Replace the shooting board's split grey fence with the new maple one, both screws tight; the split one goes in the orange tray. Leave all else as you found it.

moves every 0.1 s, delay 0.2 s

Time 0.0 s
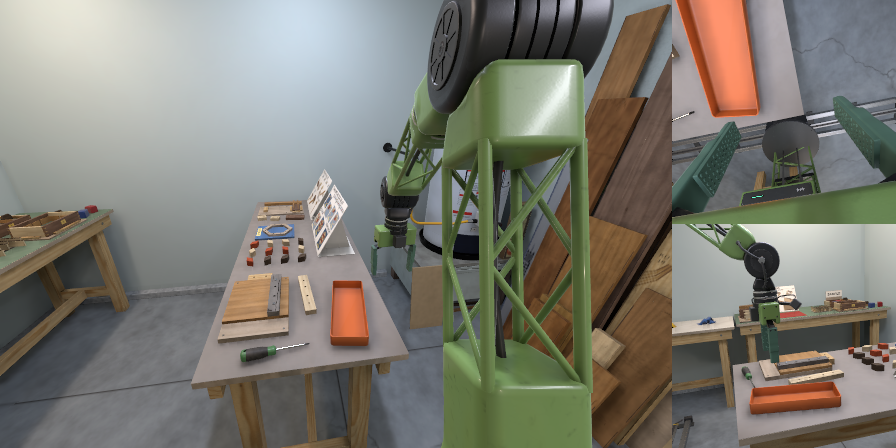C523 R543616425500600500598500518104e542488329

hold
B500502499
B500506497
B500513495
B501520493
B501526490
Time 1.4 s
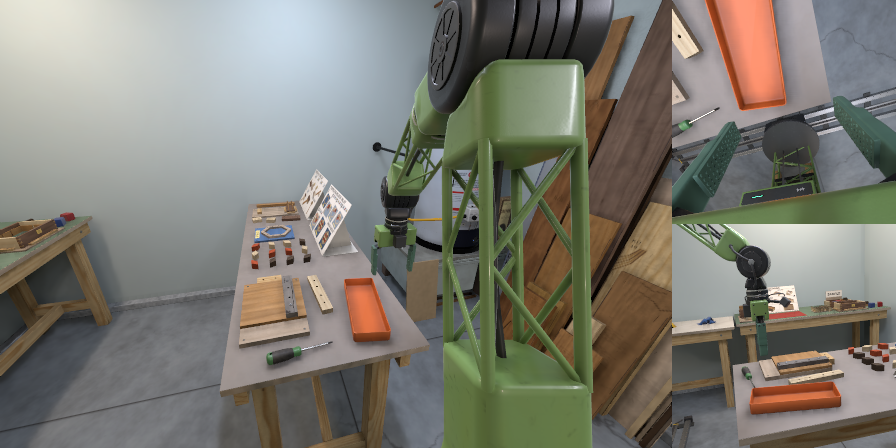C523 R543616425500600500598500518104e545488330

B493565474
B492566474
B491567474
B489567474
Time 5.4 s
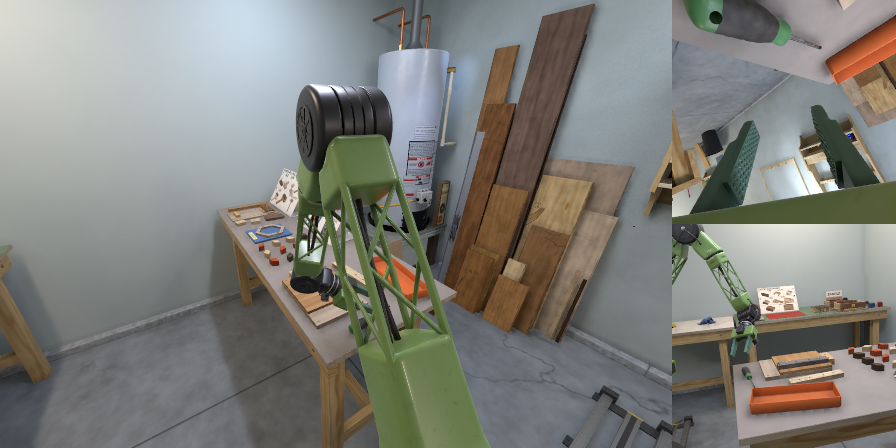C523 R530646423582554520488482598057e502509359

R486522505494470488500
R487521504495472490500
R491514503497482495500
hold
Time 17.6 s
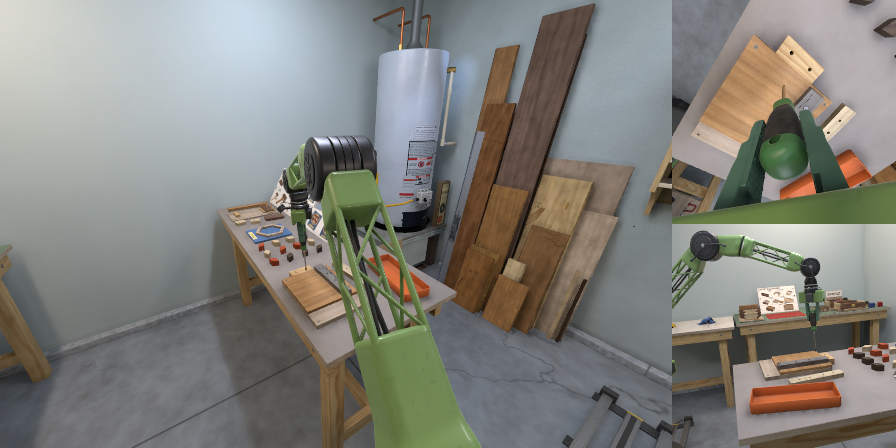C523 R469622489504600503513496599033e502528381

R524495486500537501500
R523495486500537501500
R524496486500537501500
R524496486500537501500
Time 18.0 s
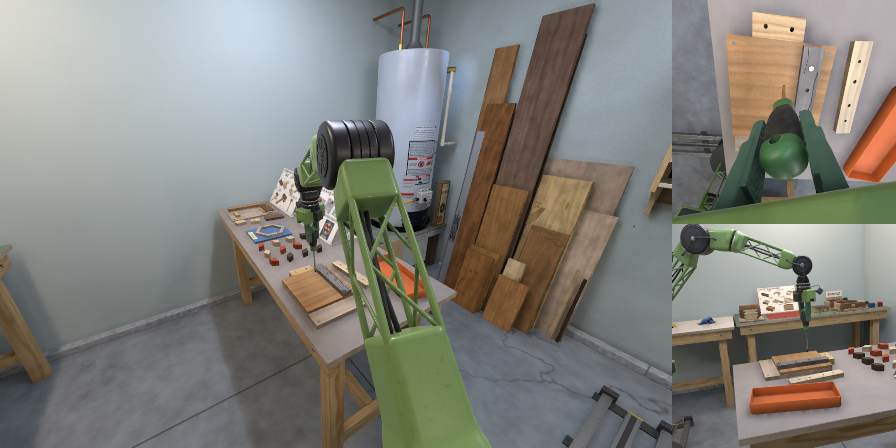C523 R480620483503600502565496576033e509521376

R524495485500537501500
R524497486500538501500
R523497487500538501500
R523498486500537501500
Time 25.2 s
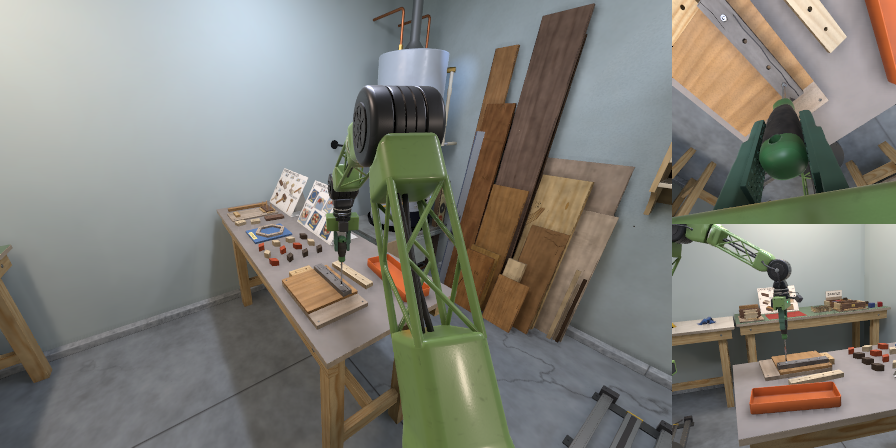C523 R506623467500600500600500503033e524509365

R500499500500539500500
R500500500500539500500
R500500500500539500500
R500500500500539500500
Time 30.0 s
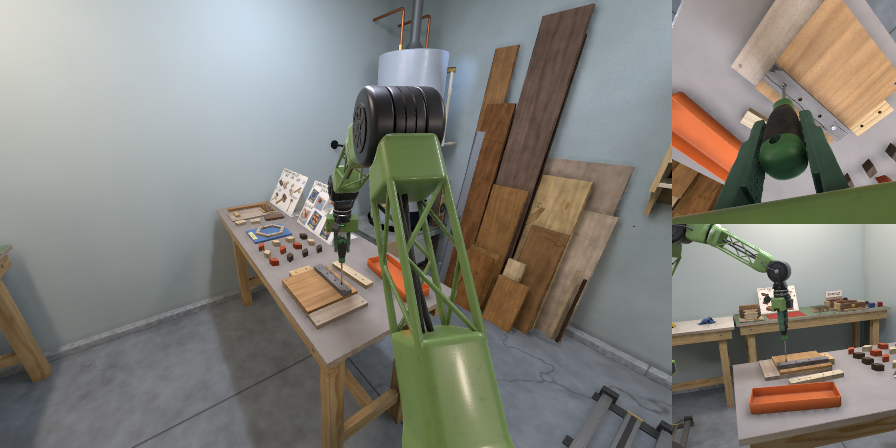C523 R506624467500600500400500503033e524509365

R500497500500533500500
R500500501500538500500
R500500500500539500500
R500500500500539500500
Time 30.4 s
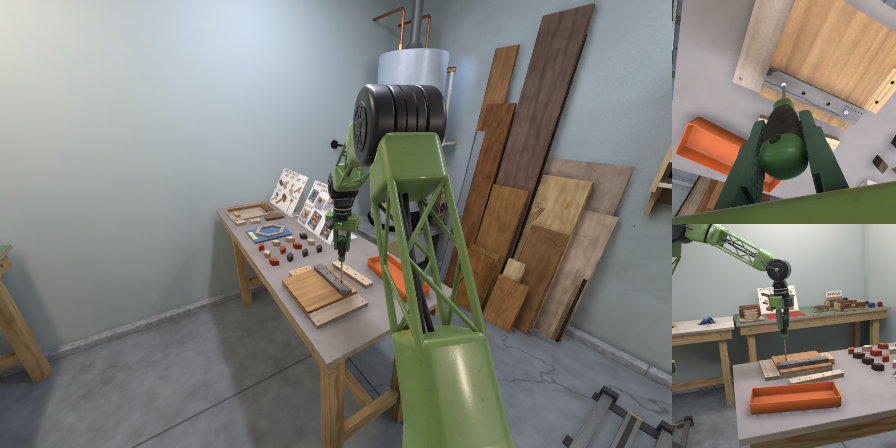C523 R506622467500600500408500539033e524509364

R500500500500538500500
R500500500500538500500
R500500500500539500500
R500499500500539500500
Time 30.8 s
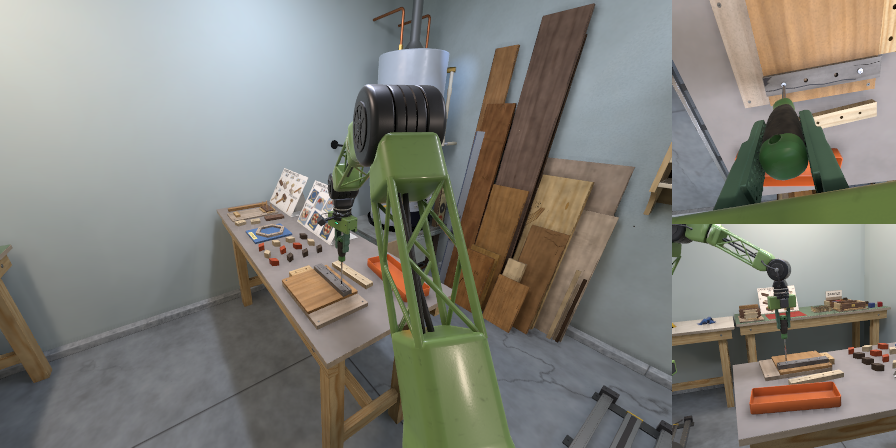C523 R506622467500600500446500584033e524509365

R500499500500539500500
R500500500500539500500
R499500500500539500500
R499500500500539500500
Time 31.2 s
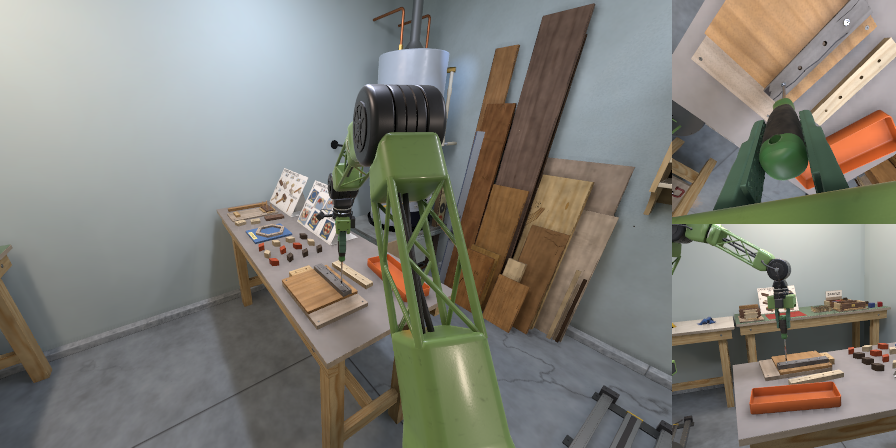C523 R506622467500600500503500600033e524509364

R500500500500539500500
R501500500500539500500
R500499500500539500500
R500499500500538500500
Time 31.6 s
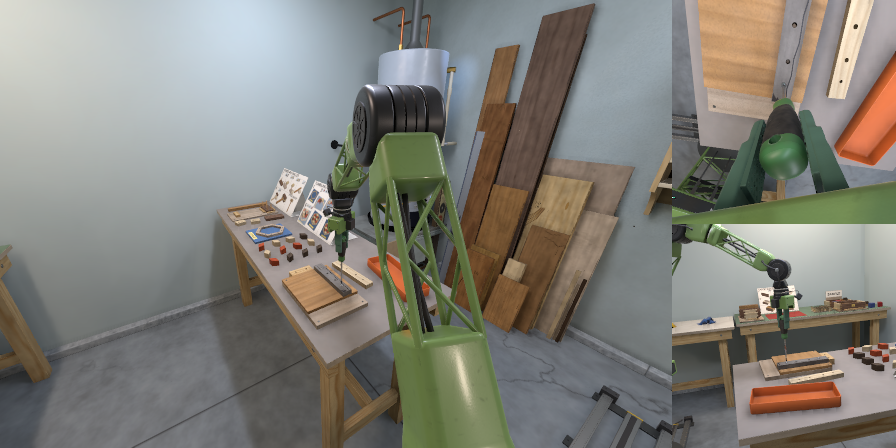C523 R506622467500600500560500580033e524509365

R500500500500538500500
R500500500500539500500
R500500500500539500500
R500500500500539500500
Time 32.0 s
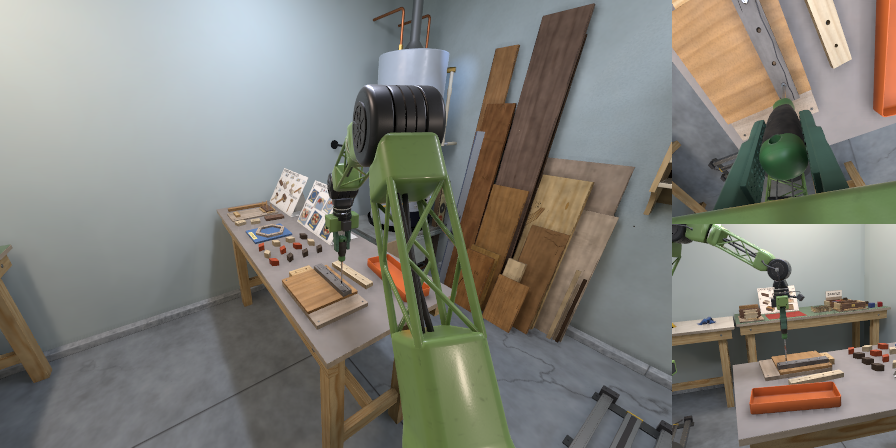C523 R506622467500600500595500532033e524509365

R500500500500539501500
R500500500500539501500
R500499500500539500500
R500500500500539500500
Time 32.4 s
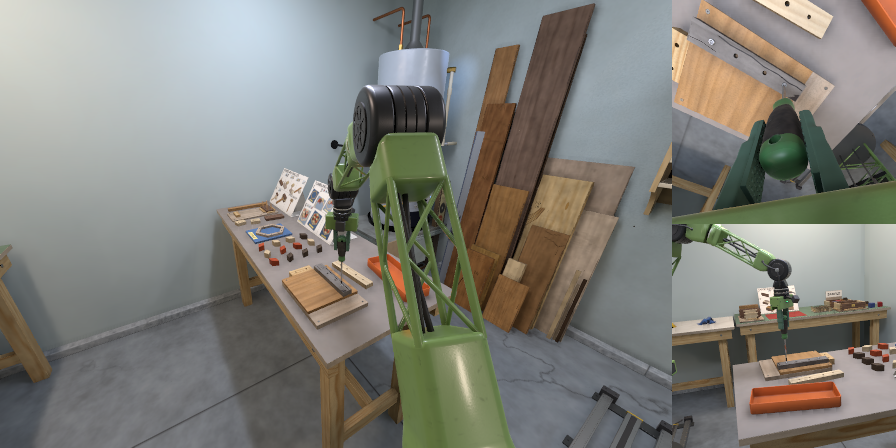C523 R506622467500600500596500473033e524509365

R500500499500539500500
R500499500500539500500
R500499500500538500500
R500500500500538500500
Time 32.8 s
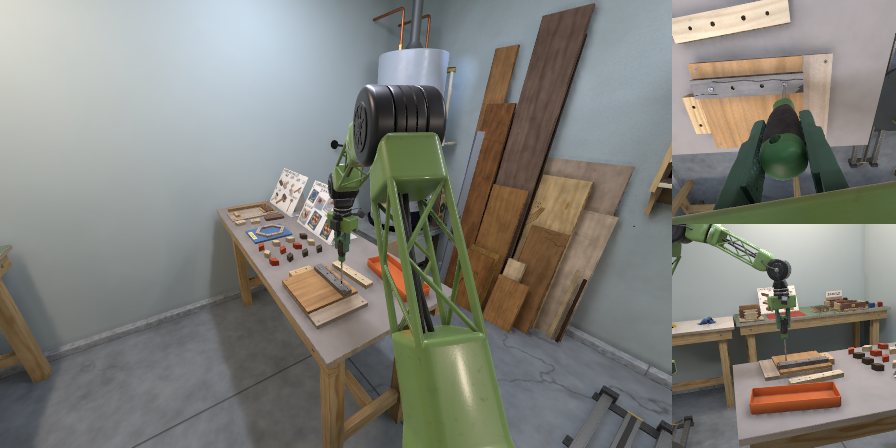C523 R506622467500600500563500423033e524509365

R500500500500539500500
R500500500500538500500
R500503500500525500500
R500506500
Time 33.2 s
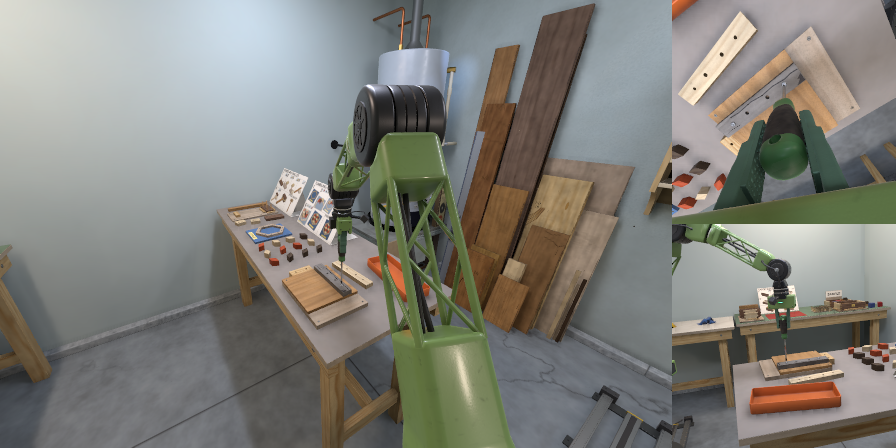C523 R506622467500600500509500400033e524509365

R500506500500488500500
R500502500500471500500
R500501500500462500500
R500501500500460500500
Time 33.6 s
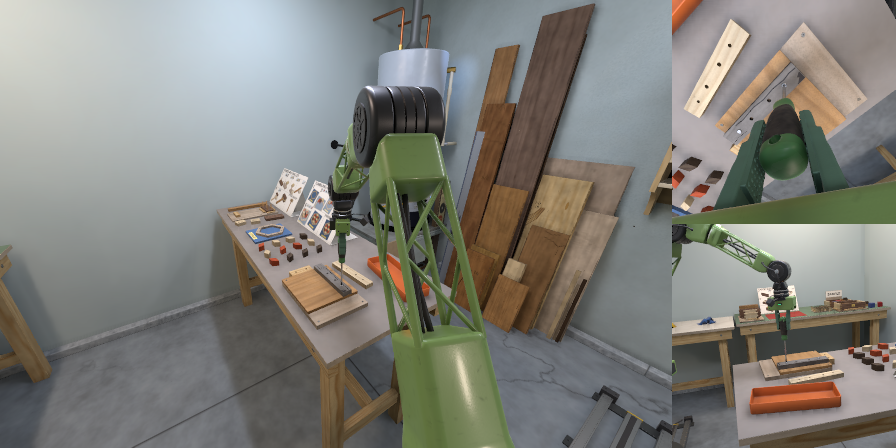C523 R506624467500600500508500400033e524509365

R500501500500460500500
R500501500500461500500
R500501500500461500500
R500501500500460500500
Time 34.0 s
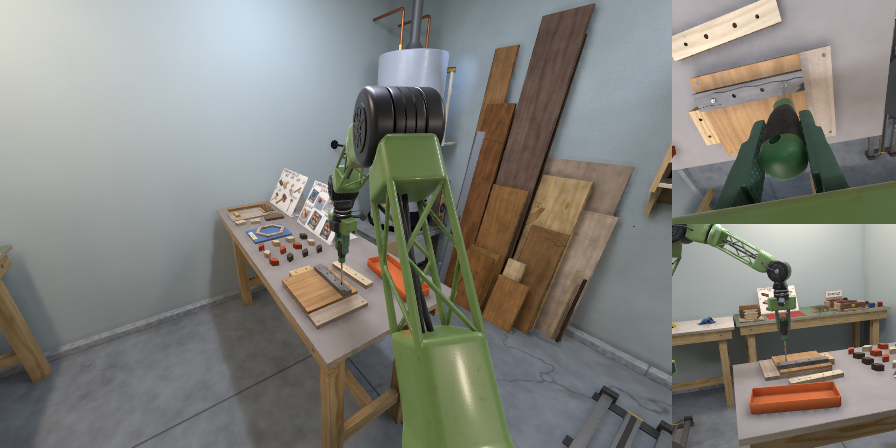C523 R506624467500600500563500423033e524509365

R500501500500460500500
R500501500500461500500
R500501500500461500500
R500501501500461500500
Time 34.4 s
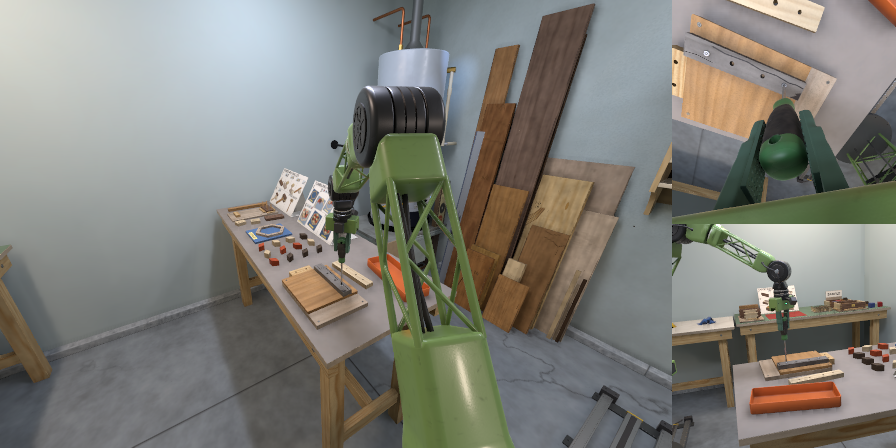C523 R506624467500600500596500473033e524509365

R500501500500461500500
R500501500500461500500
R500501500501461500500
R500501501500461500500
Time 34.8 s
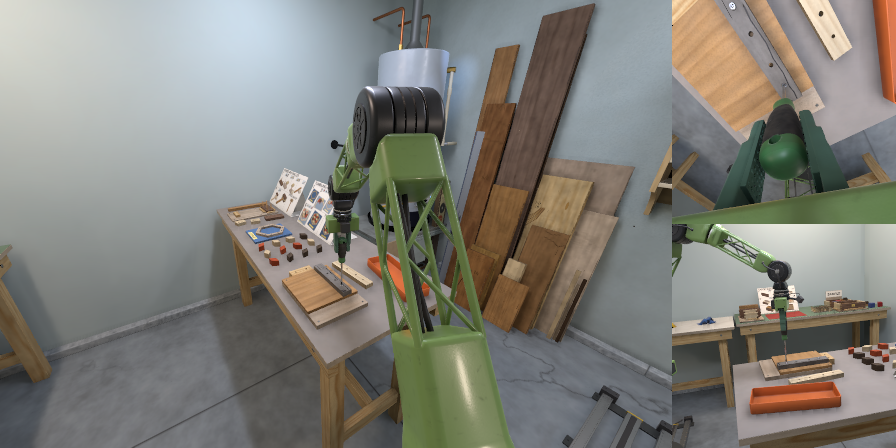C523 R506624467500600500595500533033e524509365

R500501501500460500500
R500501500500460500500
R500501500501461500500
R499501500500461500500
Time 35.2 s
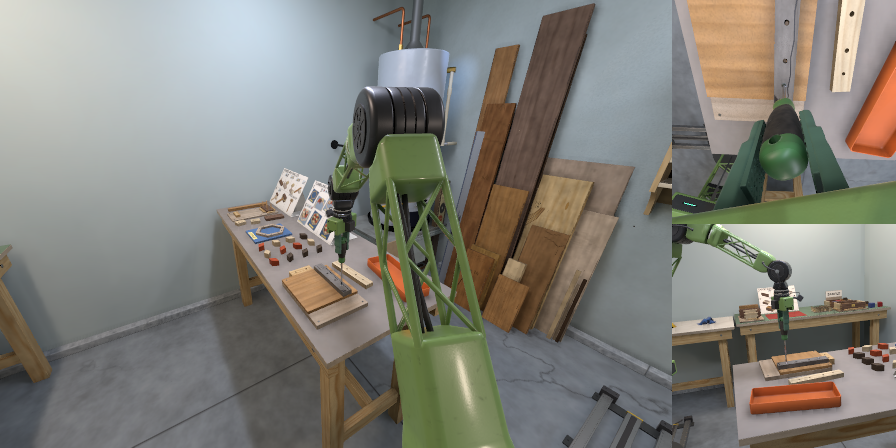C523 R506624467500600499558501581033e524509365

R499501501500461500500
R500501500500461500500
R500501500500461500500
R500501500500461500500
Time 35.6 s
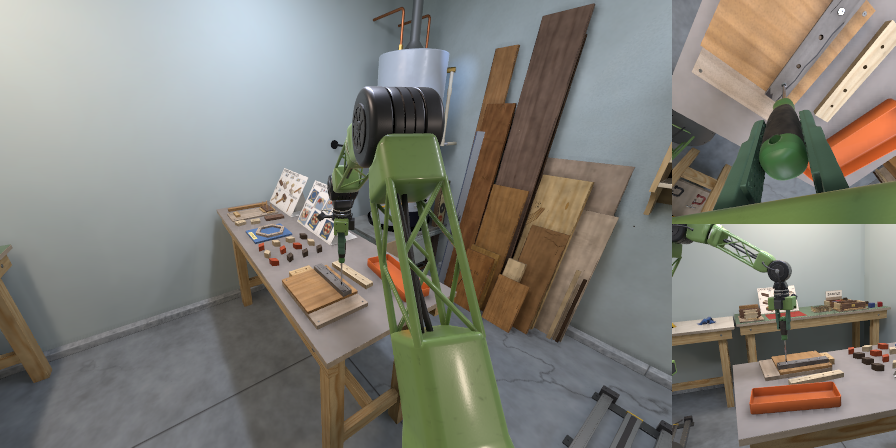C523 R506624467500600500502500600033e524509365

R500501500500461500500
R500501500500461500500
R500501500500461500500
R500501500500461500500
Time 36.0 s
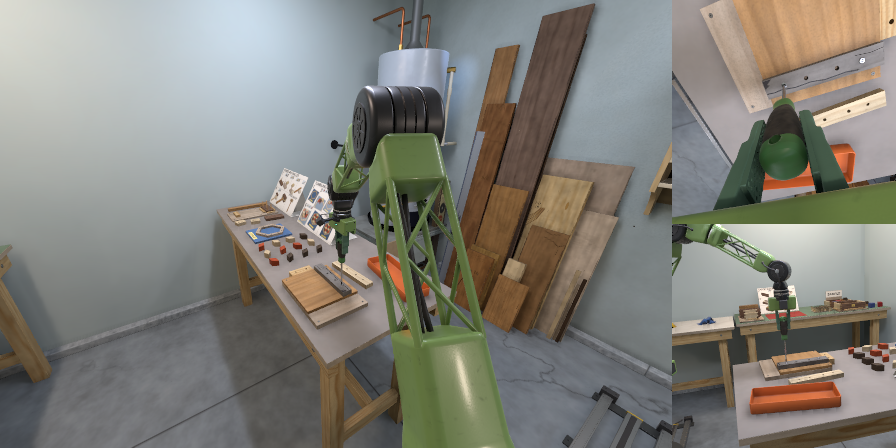C523 R506624467500600500444500583033e524509365

R500501500500461500500
R500501500500461500500
R500501500500461500500
R500501500500471500500
